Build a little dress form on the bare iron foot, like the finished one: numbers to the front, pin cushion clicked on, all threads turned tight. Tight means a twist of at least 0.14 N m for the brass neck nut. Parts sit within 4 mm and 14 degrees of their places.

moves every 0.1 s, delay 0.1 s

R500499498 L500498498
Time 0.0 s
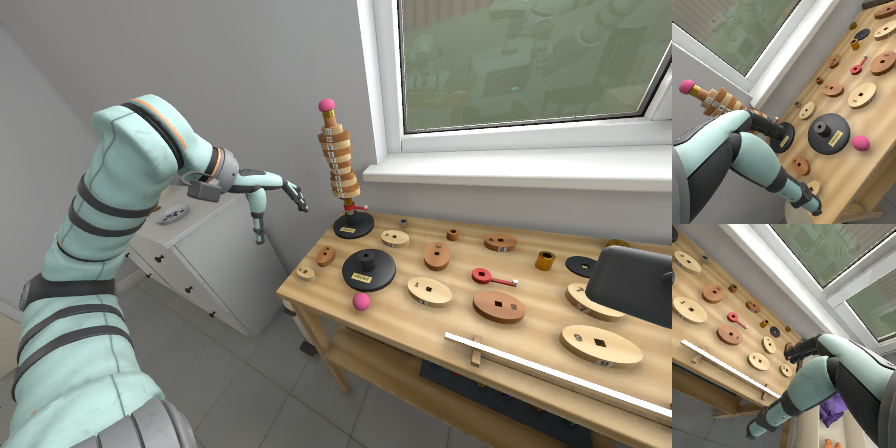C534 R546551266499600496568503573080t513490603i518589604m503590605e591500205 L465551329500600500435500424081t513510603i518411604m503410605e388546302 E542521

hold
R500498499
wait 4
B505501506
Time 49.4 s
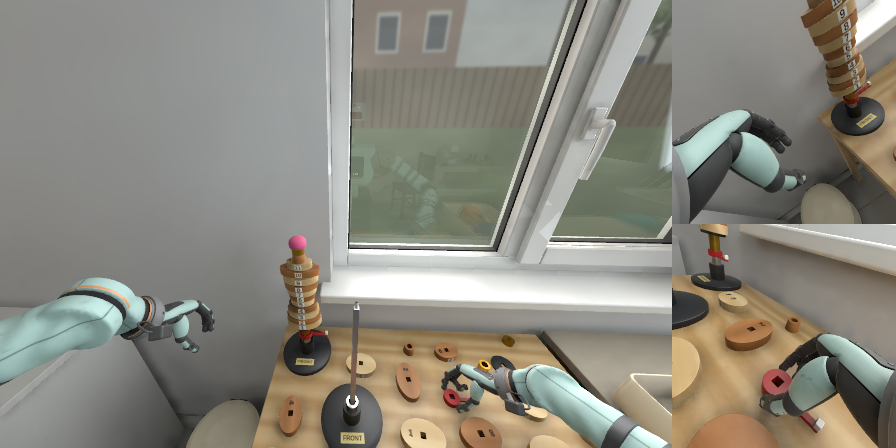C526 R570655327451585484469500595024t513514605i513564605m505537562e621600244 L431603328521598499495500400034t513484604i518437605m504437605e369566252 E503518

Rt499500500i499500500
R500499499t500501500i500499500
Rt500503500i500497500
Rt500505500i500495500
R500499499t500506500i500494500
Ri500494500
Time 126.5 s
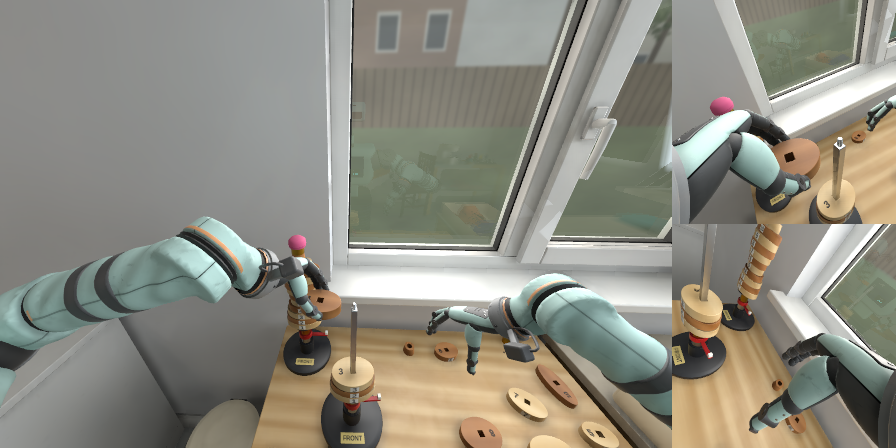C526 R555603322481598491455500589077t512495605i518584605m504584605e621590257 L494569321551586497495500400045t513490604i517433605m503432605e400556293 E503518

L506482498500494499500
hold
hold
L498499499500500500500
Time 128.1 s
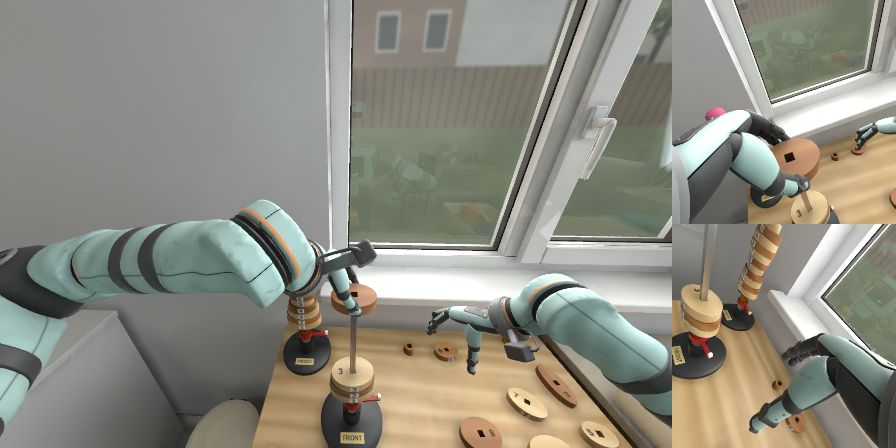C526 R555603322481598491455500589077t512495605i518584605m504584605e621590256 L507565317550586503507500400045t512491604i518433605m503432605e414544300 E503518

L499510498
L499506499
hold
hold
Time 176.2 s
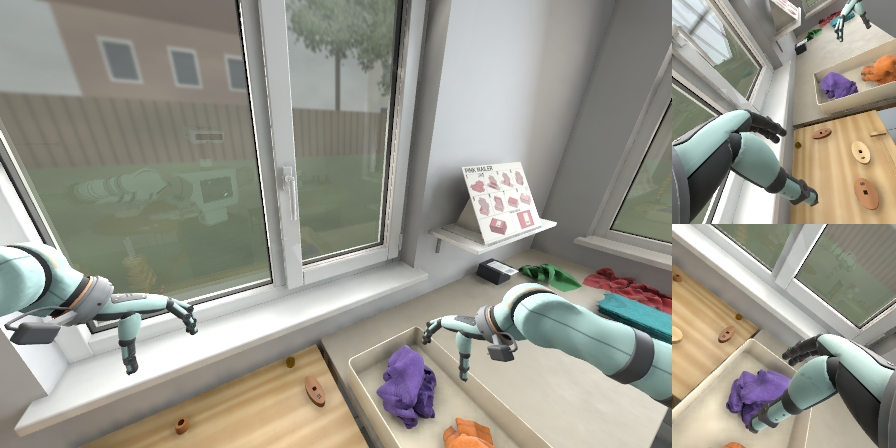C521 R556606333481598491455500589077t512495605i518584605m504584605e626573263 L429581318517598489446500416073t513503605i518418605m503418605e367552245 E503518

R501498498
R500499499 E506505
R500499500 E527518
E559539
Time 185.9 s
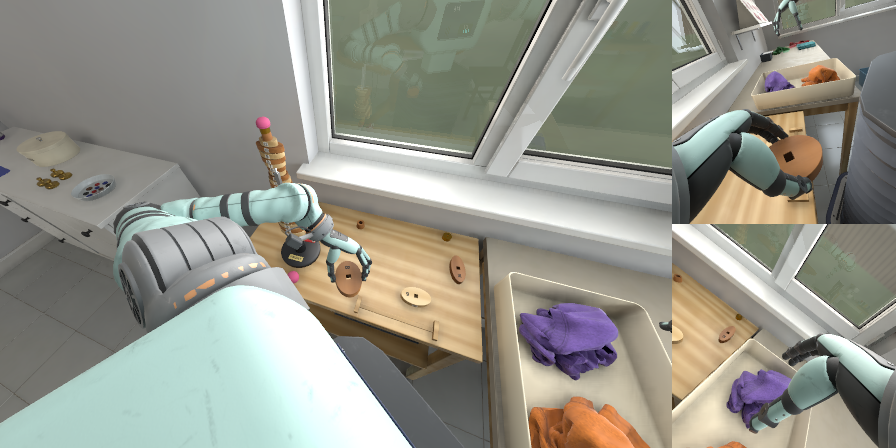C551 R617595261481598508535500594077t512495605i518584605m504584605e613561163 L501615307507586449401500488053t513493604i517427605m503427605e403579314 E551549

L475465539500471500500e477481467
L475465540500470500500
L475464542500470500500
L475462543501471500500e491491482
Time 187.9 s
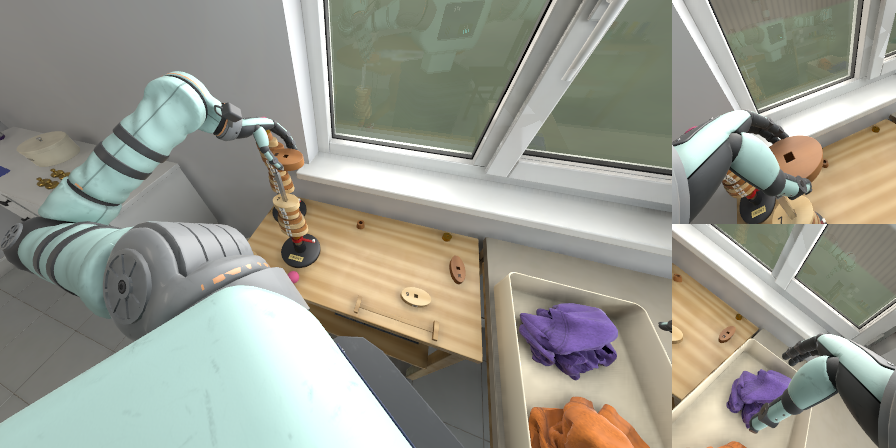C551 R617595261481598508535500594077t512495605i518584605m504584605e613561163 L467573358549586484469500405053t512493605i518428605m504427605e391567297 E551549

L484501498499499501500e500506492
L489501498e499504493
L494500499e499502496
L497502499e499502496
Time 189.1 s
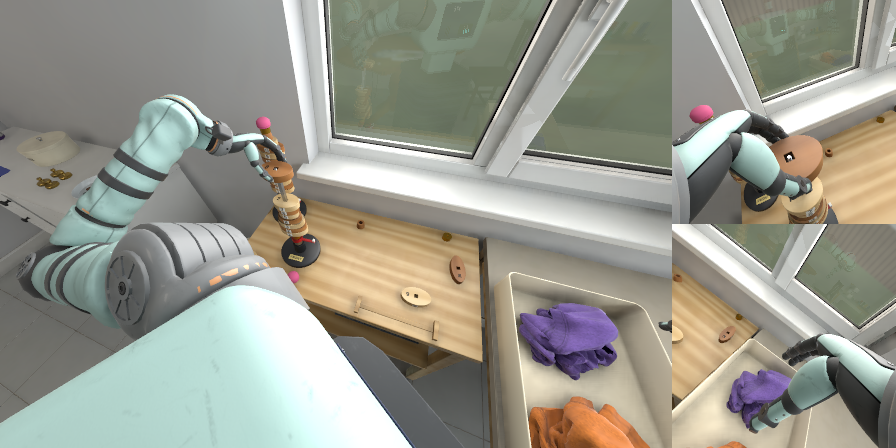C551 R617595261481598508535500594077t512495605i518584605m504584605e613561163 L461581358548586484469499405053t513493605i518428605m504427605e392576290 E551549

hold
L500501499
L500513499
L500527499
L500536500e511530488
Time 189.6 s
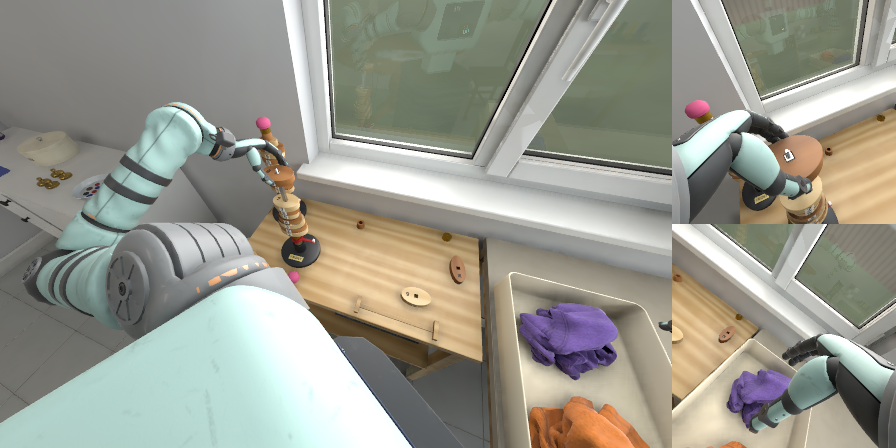C551 R617595261481598508535500594077t512495605i518584605m504584605e613561163 L461586358548586484469499405053t513493605i518428605m504427605e392578289 E551549

L500537500e513531488
L500530499e511523489
L500520499t501484498i499510499m500507499
L500510499t500494500i500503500m500502500
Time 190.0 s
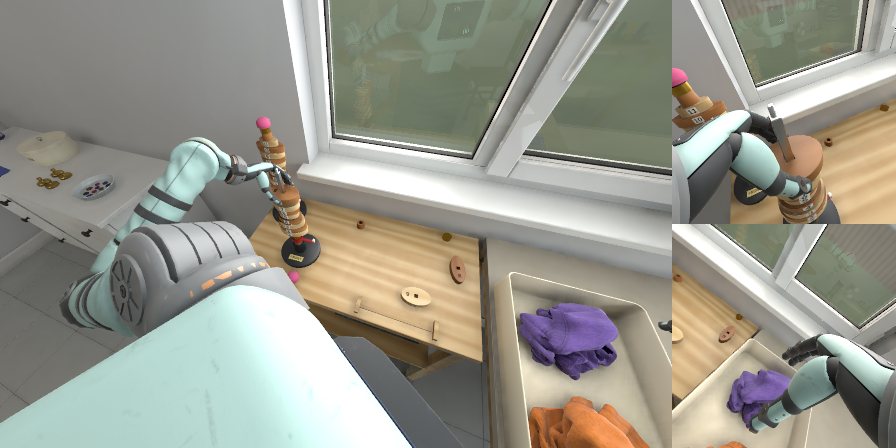C551 R617595261481598508535500594077t512495605i518584605m504584605e613561163 L461601358549586484469499405053t513493605i518428605m504427605e397590284 E551549

Lt500501500i500499500m500499500
Lt500501500i500499500m500498500
Lt500501500i500498500m500498500
Lt500502500i500498500m500498500
Lt500506500i500494500m500495500
Lt500510500i500491500m500491500
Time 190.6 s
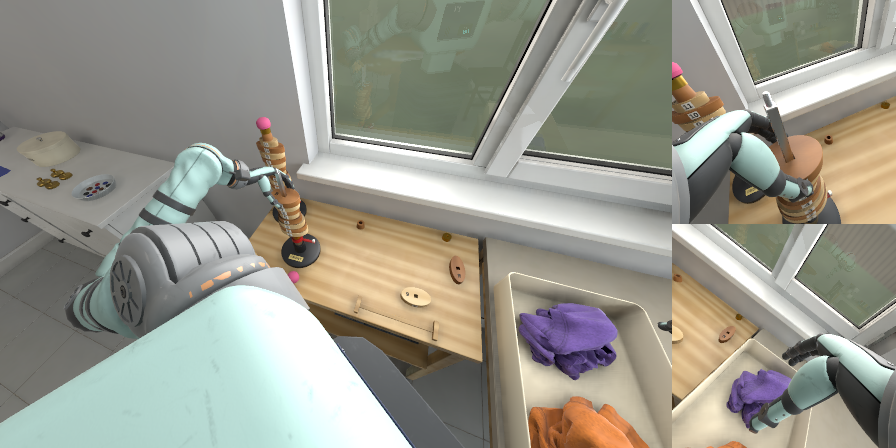C551 R617595262481598508535500594077t512495605i518584605m504584605e613561163 L461603358548586484469499405059t513496604i518425605m503424605e398592283 E551549

Lt500508500
hold
hold
hold
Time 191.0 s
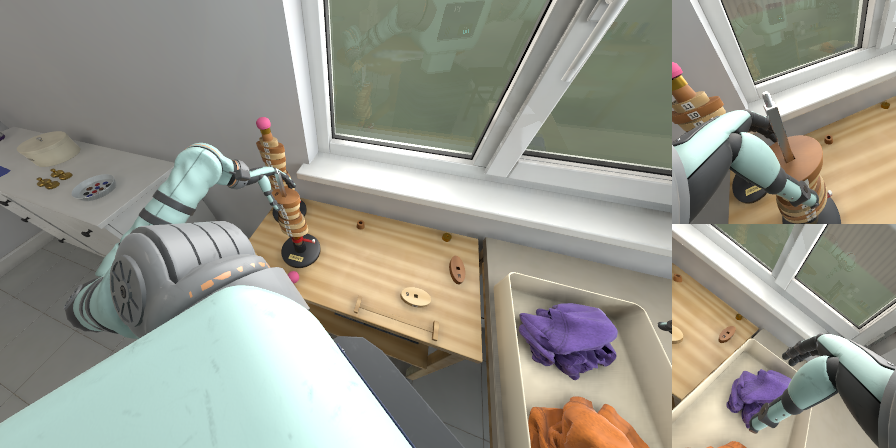C551 R617595262481598508535500594077t512495605i518584605m504584605e613561163 L461603358548586484469499405077t513506604i518416605m503416605e398592283 E551549

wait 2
L494486501
L492472504t500497500i500503500m500503500
L504464507500499500500t500496501i500503501m500501500
L522461509500498499500t500489501i500507501m500504500e494475532
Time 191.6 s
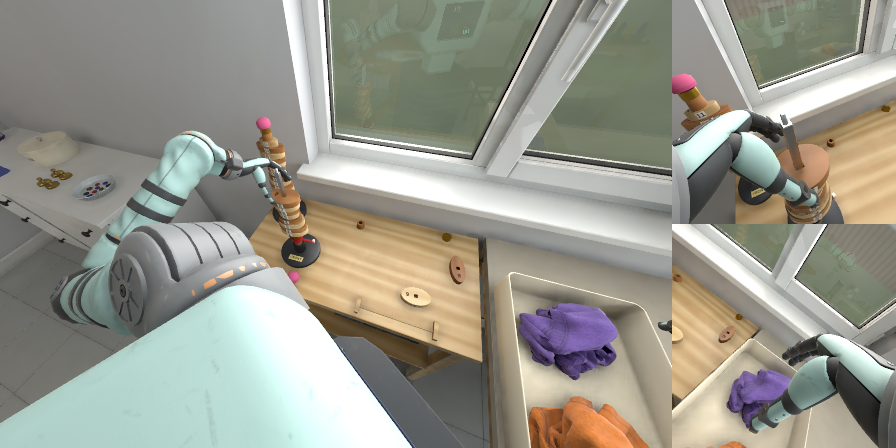C551 R617595262481598508535500594077t512495605i518584605m504584605e613561163 L460595359548586484470499405074t513504605i518418605m503417605e396587285 E551549

L541471509500497499500t500499500i500501500m500501500e502480541
L554485508500496500500t500493500i500505500m500503500e509484546
L560496505501496500500t500504499i500497499m500501500
L561503503501497499500m500499500
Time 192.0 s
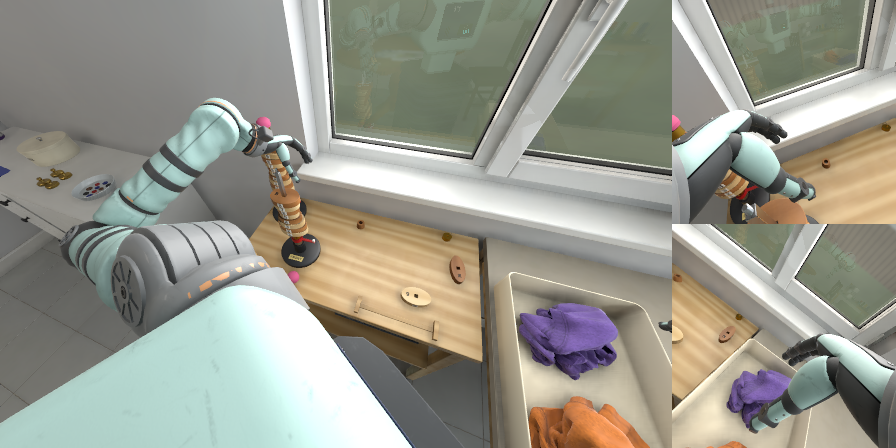C551 R617595261481598508535500594077t512495605i518584605m504584605e613561163 L479586363549586486474499403064t513498605i518422606m503419605e396577303 E551549

L559509499500497499500m500499500
L558514496501496499500i500499500e529489545
L555521492501495499500e534493542
L552527487500496499500e537502537
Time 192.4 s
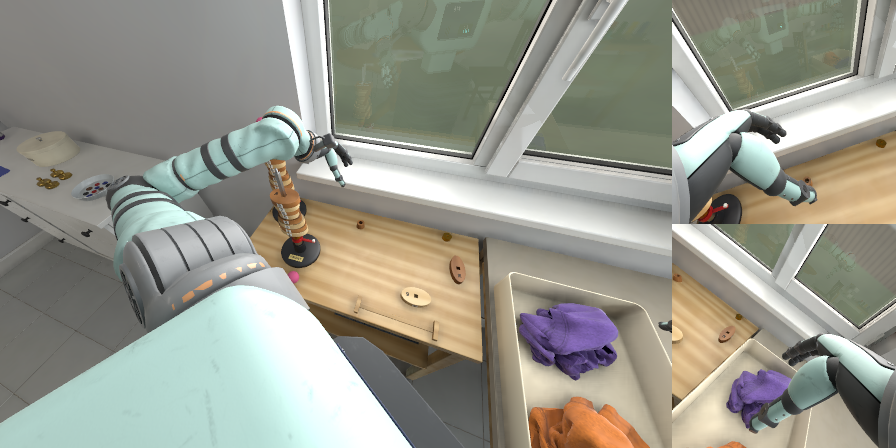C551 R617595261481598507535500594077t512495605i518584605m504584605e613561163 L505591363550586489480499402070t513502605i518419605m503419605e406571323 E551549

L547532483500496499500e540518529
L542537480501496500500e543536519
L538540475501496500500
L534541471500496499500
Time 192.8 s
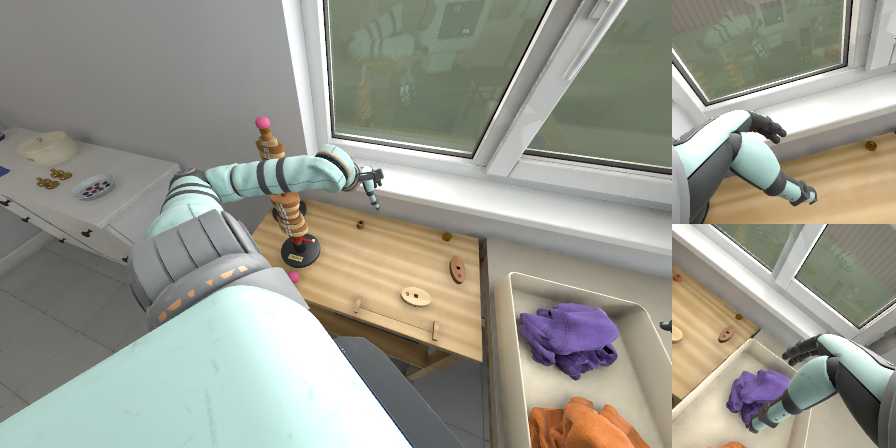C551 R617595261481598507535500594077t512495605i518584605m504584605e613561163 L525607356550586493487500401071t513502605i518419605m503419605e423578336 E551549

L530542467500496499500
L527543465500497500500
L524543464500497500500
L521543463500497499500e524536472
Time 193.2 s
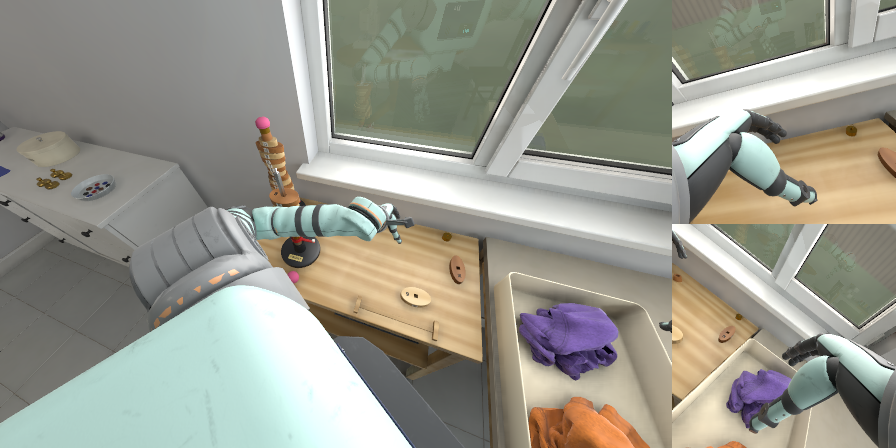C551 R617595261481598507535500594077t512495605i518584605m504584605e613561163 L538626342551586496492500400071t513502605i518419605m503419605e439600331 E551549

L518542462500497499500e521530472
L516542461500497500500e521527471
L515541460500497500500e520523471
L514539461500497500500e519519472
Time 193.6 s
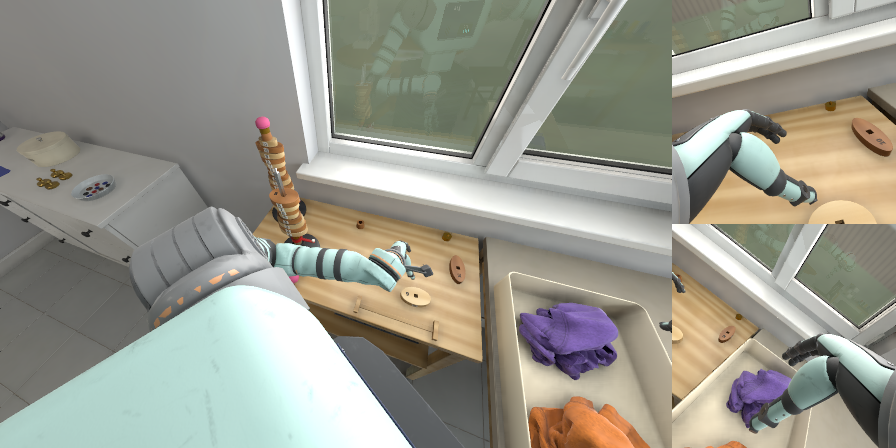C551 R617595261481598508535500594077t512495605i518584605m504584605e613561163 L546645325551586499498500400071t513502605i518419605m503419605e449615318 E551549

L511532467
L507523476
L503511488
L500502497
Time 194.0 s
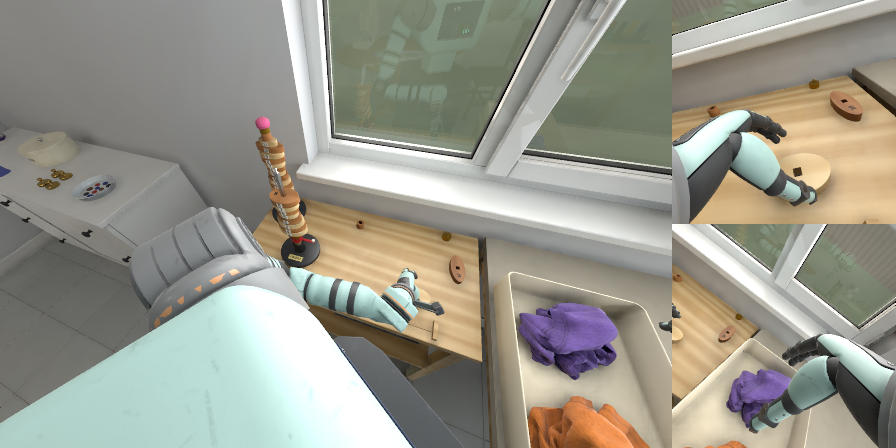C551 R617595261481598508535500594077t512495605i518584605m504584605e613561163 L551658313551586500500501400071t513502604i518419605m503419605e456622308 E551549

hold
hold
hold
L499504500t500499500
L499510500500499500500t500498500i500503500m500503500
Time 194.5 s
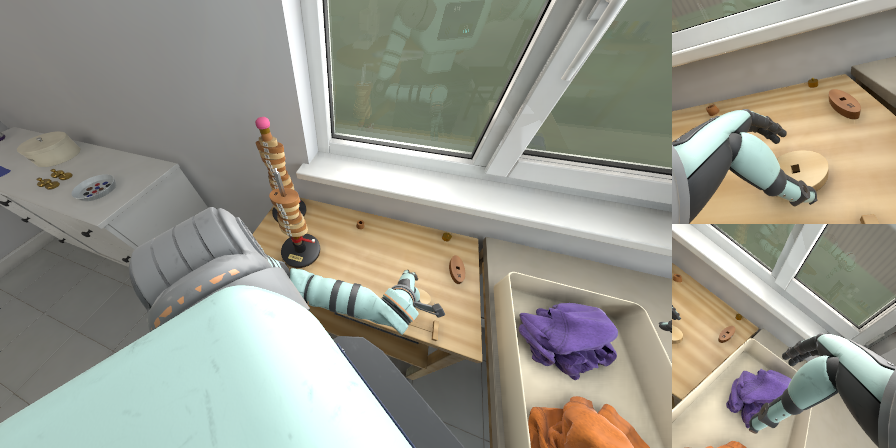C551 R617595261481598508535500594077t512495605i518584605m504584605e613561163 L551659313551586500500500400070t513502605i518419605m503419605e456622307 E551549

L499513500t500496500i500502500m500501500
L499513499t500491501i500506501m500503500
L499509500t500497500i500504500m500504500
L499505500t500496500i500503500m500502500
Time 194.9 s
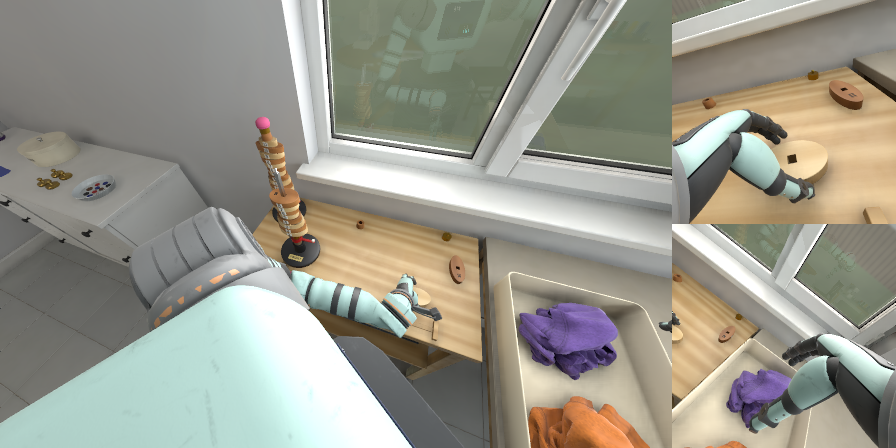C551 R617595261481598508535500594077t512495605i518584605m504584605e613561163 L551665312551586501500500400062t513496605i518423606m503421605e457622306 E551549

Lt500490500i500507500m500504500
Lt500501500i500499500m500501500
Lt500495500i500504500m500504500
L499499500t501488499i500508500m500506500
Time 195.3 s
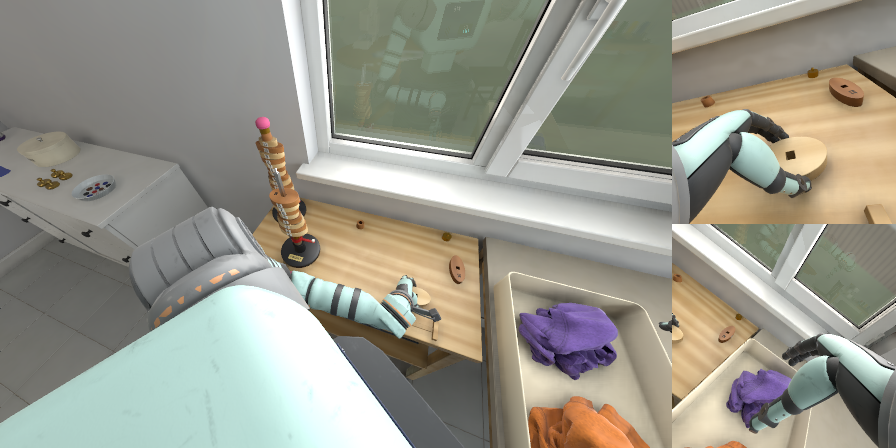C551 R617595261481598508535500594077t512495605i518584605m504584605e613561163 L551666312551586500500500400054t513493605i518426606m503424605e457622306 E551549

Lt501481497i500513499m500508499
hold
Lt501481497i500514499m500509499
Lt501480497i499514498m500509499
hold
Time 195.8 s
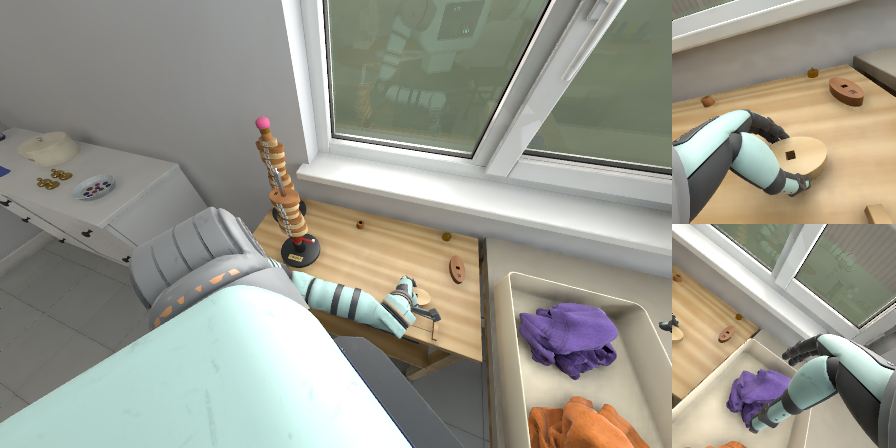C551 R617595261481598508535500594077t512495605i518584605m504584605e613561163 L551666312551586500500500400049t513490605i518429606m503427605e457622306 E551549

L499496500
L498484501
L496471504
L487461513
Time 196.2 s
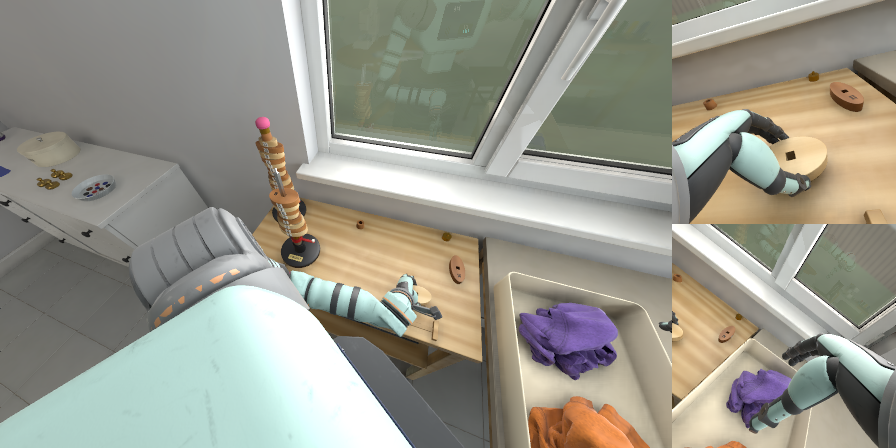C551 R617595261481598508535500594077t512495605i518584605m504584605e613561163 L551662313551586500500500400049t513490605i517430605m503428605e456622306 E551549

L477456524e477490515
L470457532e472483523
L468459537500501499500e468478525
L467460539e466473526
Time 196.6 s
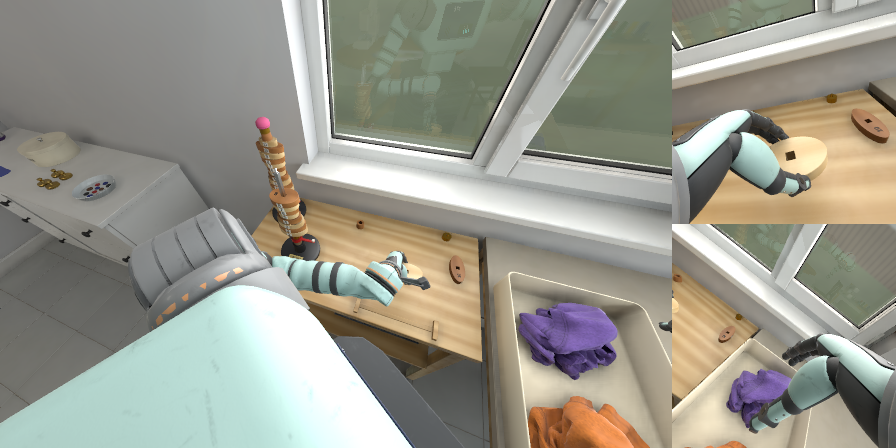C551 R617595261481598508535500594077t512495605i518584605m504584605e613561163 L541644324552586500500500400049t513490605i517430605m503428605e447618312 E551549

L467460540500501500500e467468527
L468461540e467462527
L469462541501501500500e467456526
L470460541501501500500t500479496i500513499e468450523
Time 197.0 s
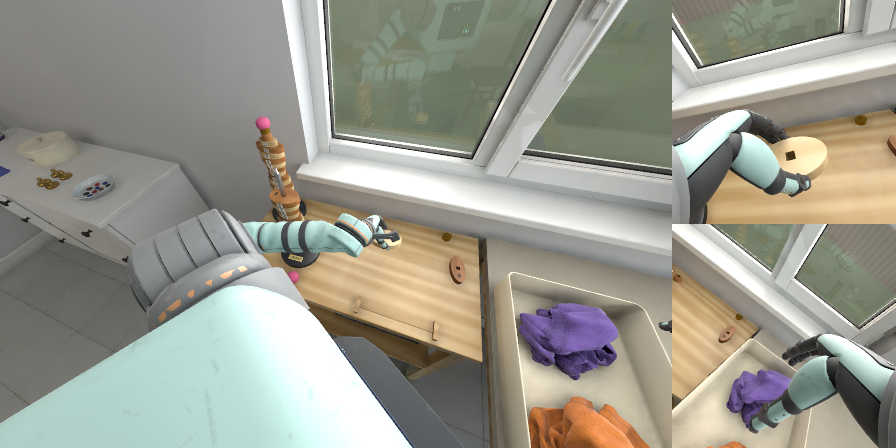C551 R617595261481598508535500594077t512495605i518584605m504584605e613561163 L527627342552585499498499400049t513490605i517430605m503428605e432604323 E551549

L471459540500501500500
L471457538500501500500
L469455534501501500500
L466453525501501500500
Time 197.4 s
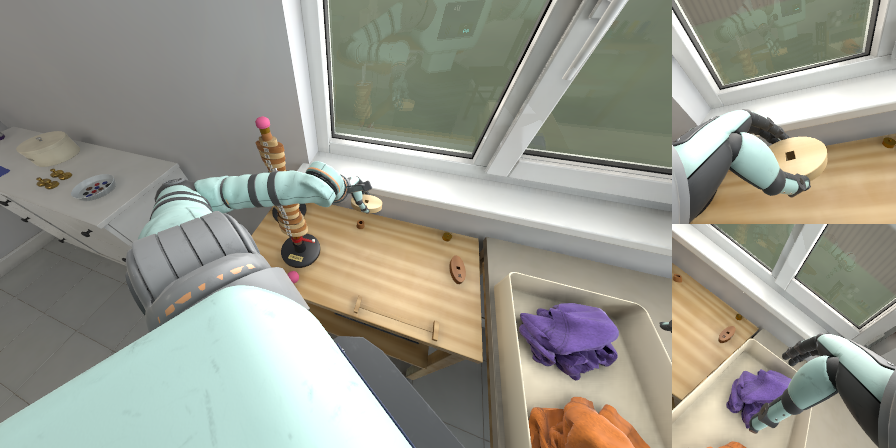C551 R617595261481598508535500594077t512495605i518584605m504584605e613561163 L514609359552586497496499400049t513490604i517430605m503428605e417580331 E551549

L461452516501501500500e470470479
L456454506501501500500e471490469
L452457499
L450460493500501500500
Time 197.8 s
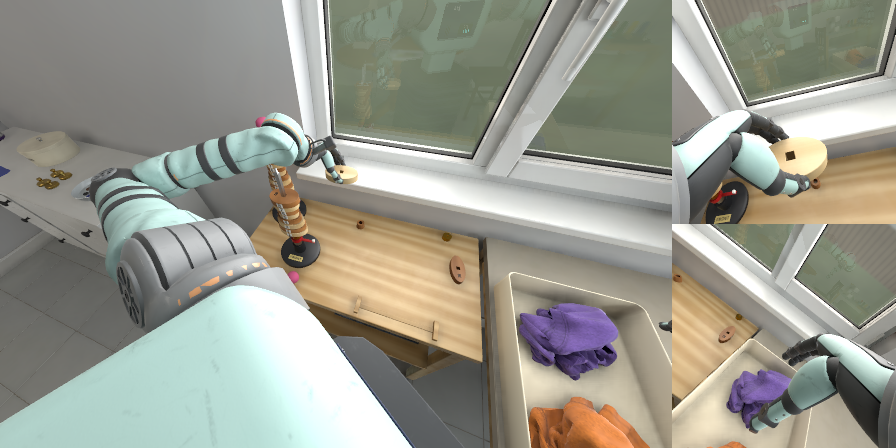C551 R617595261481598508535500594077t512495605i518584605m504584605e613561163 L496589365552585496493500400049t513490604i517430605m503428605e404566322 E551549

L451463490
L458470489
L468478491
L482488495
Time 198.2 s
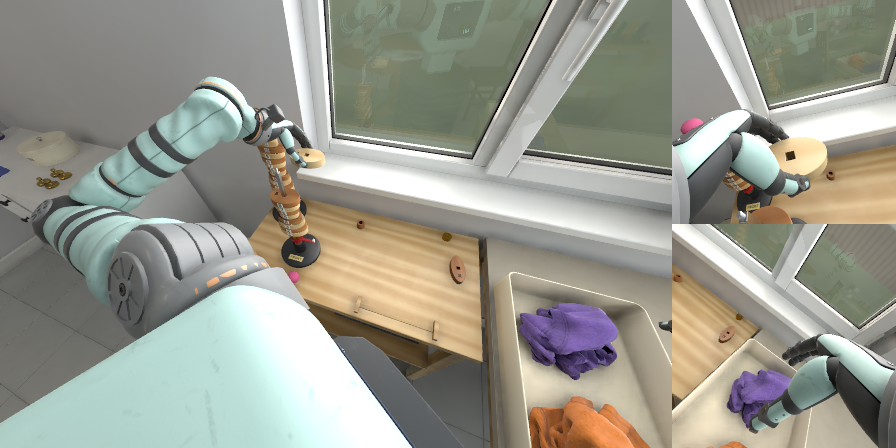C551 R617595261481598508535500594077t512495605i518584605m504584605e614561163 L478574361552585496492500400049t513490604i517430605m503428605e394566306 E551549

hold
L498500500500500500500
hold
L499499499
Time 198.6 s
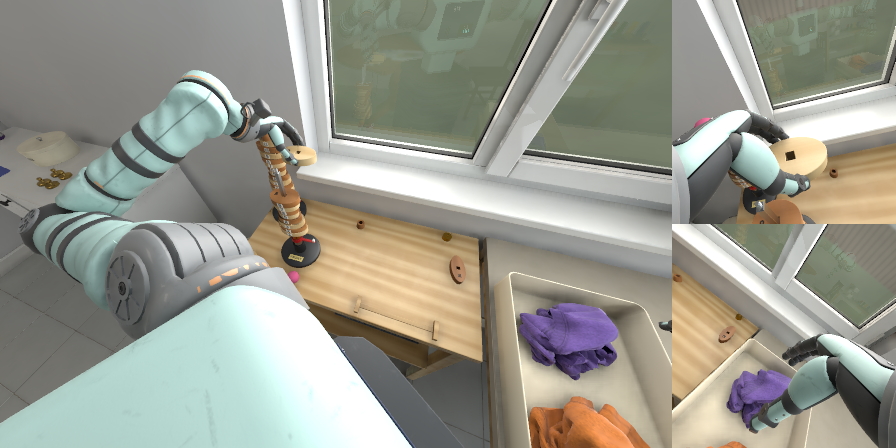C551 R617595261481598507535500594077t512495605i518584605m504584605e613561163 L475573360552585496492500400049t513490604i517430605m503428605e392566303 E551549

hold
hold
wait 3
L492499497
L484499495
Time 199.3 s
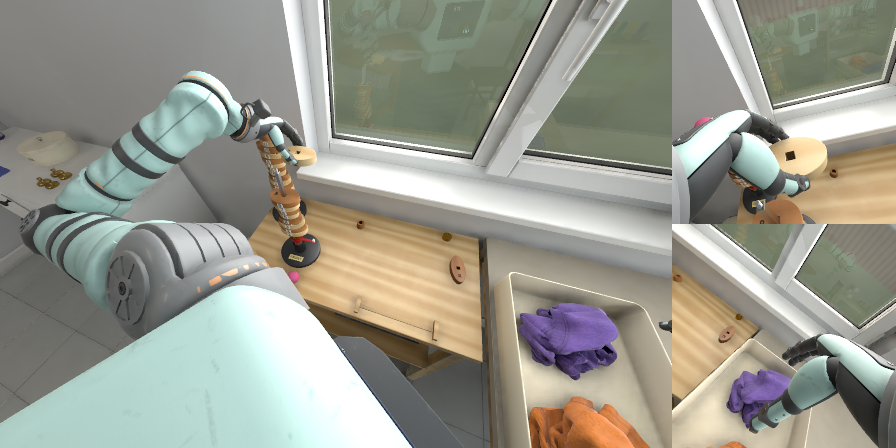C551 R617595261481598507535500594077t512495605i518584605m504584605e613561163 L474573360552585496492500400049t513490604i517430605m503428605e392566302 E551549

L478500494501500501500
L476500494
L478500495
L483501496
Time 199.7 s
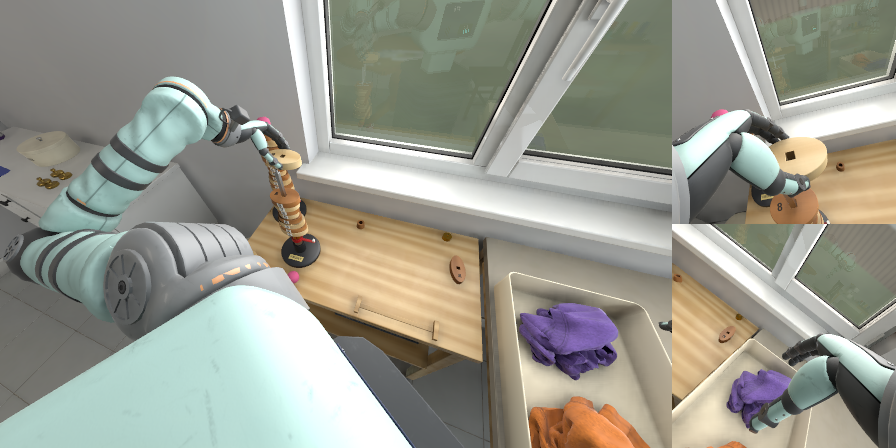C551 R617595261481598508535500594077t512495605i518584605m504584605e613561163 L465574358551586497492500400049t513490604i517430605m503428605e391570294 E551549

L489501497e501508492
L493501498e501506495
L497502499
L499504499
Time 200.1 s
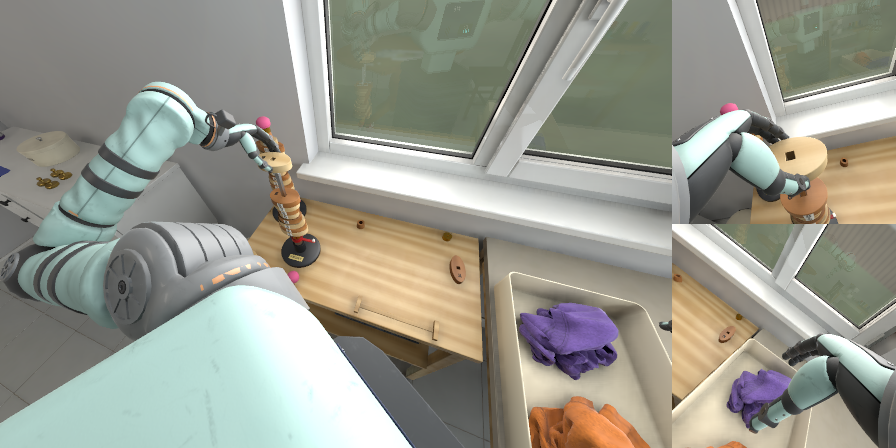C551 R617595261481598508535500594077t512495605i518584605m504584605e613561163 L461575357551586496492500400049t513490604i517430605m503428605e390573289 E551549

L500507499
L500508499
L500510499
L500510500
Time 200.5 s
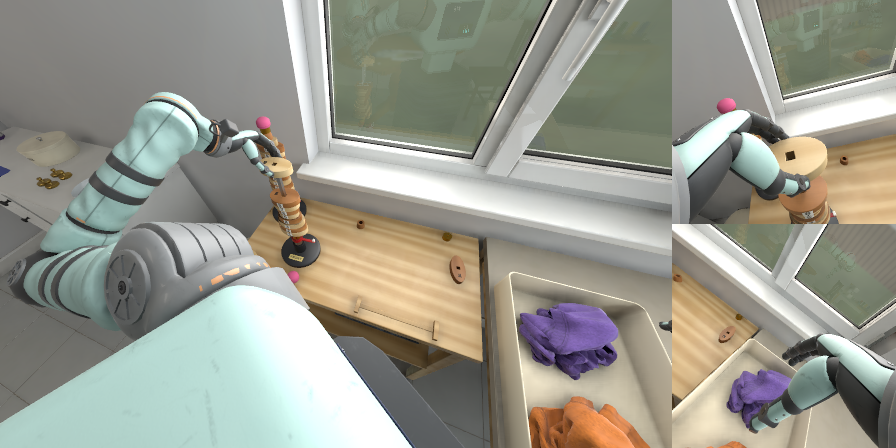C551 R617595261481598508535500594077t512495605i518584605m504584605e613561163 L461579357551586496492500400049t513490604i517430605m503428605e391576288 E551549

L500506500
hold
hold
hold
L499511499
